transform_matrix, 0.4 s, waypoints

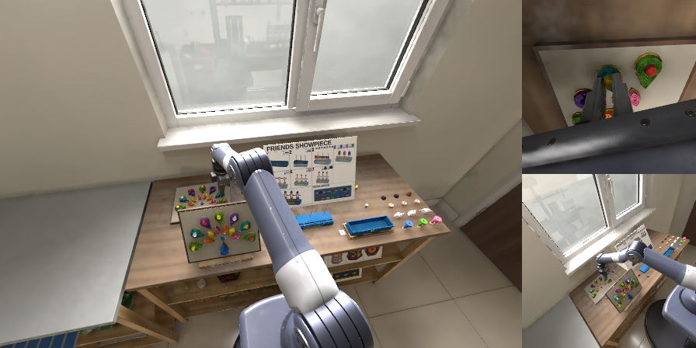R 672 215 46, -4 13 -99, -97 -26 0, 11. Base. Camera 22 140 785, 69 -12 -71, -17 -98 0
matrix: 0.256 -0.966 -0.035 0.672 -0.957 -0.258 0.135 0.215 -0.140 -0.001 -0.990 0.046; gripper: 0.011
base: 0.000 0.000 0.000

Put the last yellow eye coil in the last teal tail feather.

matrix: 0.258 -0.966 -0.009 0.672 -0.966 -0.258 0.029 0.218 -0.030 0.001 -1.000 0.044; gripper: 0.002
